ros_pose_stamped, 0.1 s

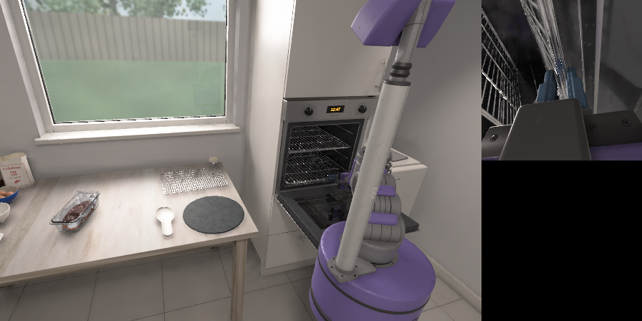R 714 -345 864, 94 18 -29, -30 0 -95, 17. Base. Camera -492 629 1649, 86 -27 -43, -28 -96 4
pose: {position: {x: 0.7144, y: -0.3446, z: 0.8644}, orientation: {x: -0.606, y: 0.529, z: -0.366, w: 0.468}}
gripper: {position: 0.0169}
base: {forward: 0.0000, left: 0.0000, turn_left: 0.000}

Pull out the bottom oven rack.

pose: {position: {x: 0.6631, y: -0.3464, z: 0.8657}, orientation: {x: -0.611, y: 0.531, z: -0.357, w: 0.466}}
gripper: {position: 0.0000}
base: {forward: 0.0001, left: 0.0001, turn_left: 0.001}
